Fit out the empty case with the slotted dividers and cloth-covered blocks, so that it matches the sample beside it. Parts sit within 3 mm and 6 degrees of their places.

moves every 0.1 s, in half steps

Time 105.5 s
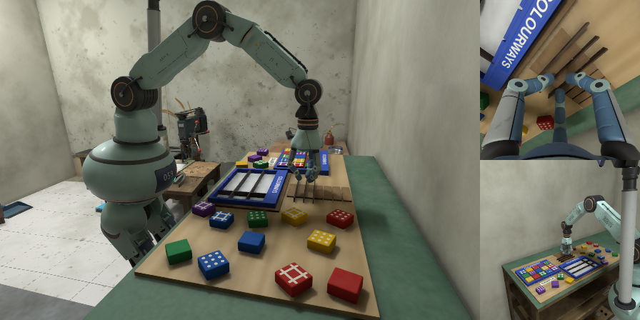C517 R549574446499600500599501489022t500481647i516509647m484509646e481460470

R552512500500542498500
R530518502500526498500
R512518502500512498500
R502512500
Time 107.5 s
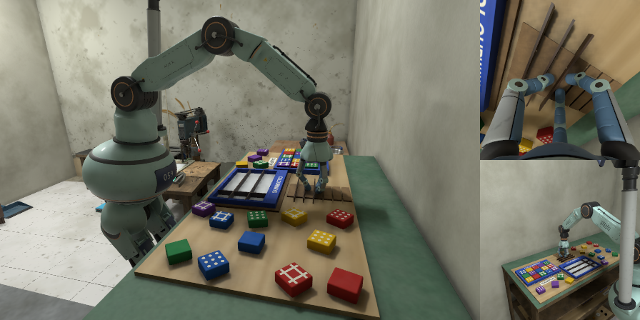C517 R554583446500600500596500472022t500481647i516509647m484510646e487470469

hold
Rt500505500i496497500m504498500
Rt500505500i495497500m504497500
Rt500505500i495498500m504497500
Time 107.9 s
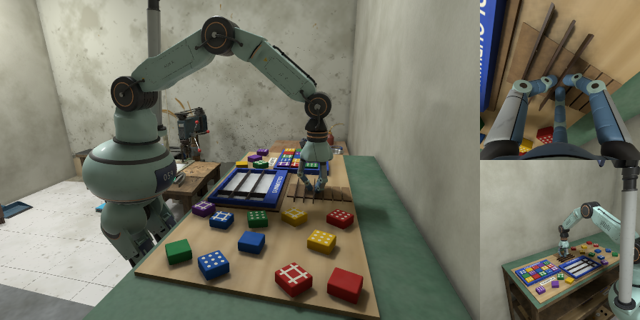C517 R554583446500600500596500472011t500487647i512506647m488507647e487470469

Rt500505500i495498500m504497500
Rt500500499i495497500m505497500
R500502500t500500499i495496499m500500499
Rt500506497i494496496m506496496
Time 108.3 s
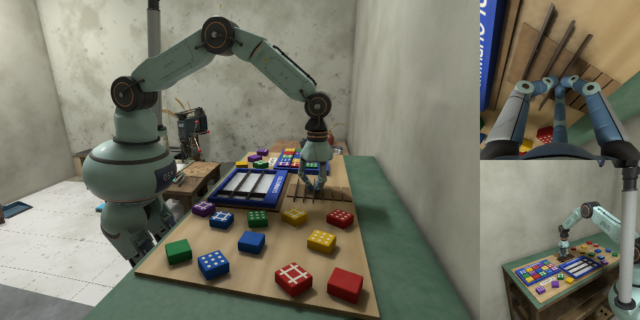C517 R554583446500600500596500472004t500488647i507505647m492505647e487470469

Rt500517492i484490488m516490489
Rt500525485i474484476m527484478
Rt500526483i472482474m529483475
R500498500m528483475
